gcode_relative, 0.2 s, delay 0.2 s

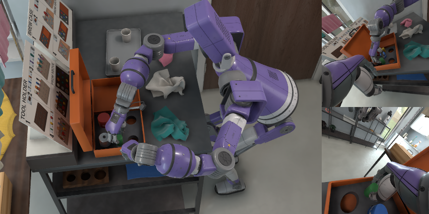R 604 188 858, -1 0 -100, 67 74 0, 23, tips 15 26 124, 23 65 125, 6 65 126, -10 43 56. L 538 374 982, 0 0 -100, -50 87 0, 32, tips 15 -23 124, 21 -70 126, 4 -70 125, -12 -70 122. Base. Camera 523 1233 2507, -6 -58 -81, -99 12 -2

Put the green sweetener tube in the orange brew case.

T1 G91 G1 X0.1 Y0.1 Z-2.4 A0.0 B0.0 C0.0 S8.8
T2 G91 G1 X0.0 Y0.0 Z0.0 A0.0 B0.0 C0.0 S31.5
